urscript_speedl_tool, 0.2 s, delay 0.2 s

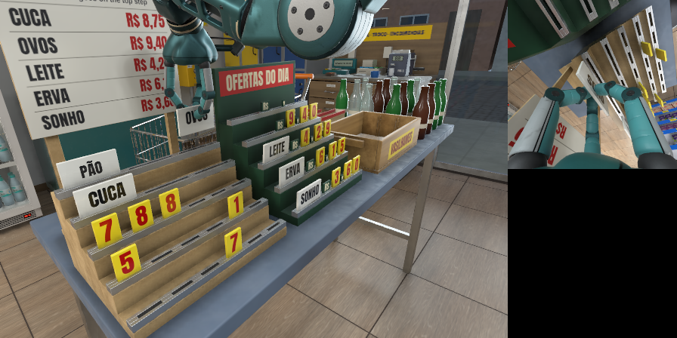R -124 120 604, -5 100 5, -23 3 -97, 0, tips 0 -6 148, 11 6 149, -6 3 147. Camera 354, -1 38 92, 100 3 0

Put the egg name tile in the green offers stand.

speedl(in_tool([0.165, -0.156, -0.036, 0.00, 0.00, 0.00]), a=5)
rq_move(211)
set_thumb([0.000, 0.000, 0.000])
set_index([0.000, 0.000, 0.000])
set_middle([0.000, 0.000, 0.000])
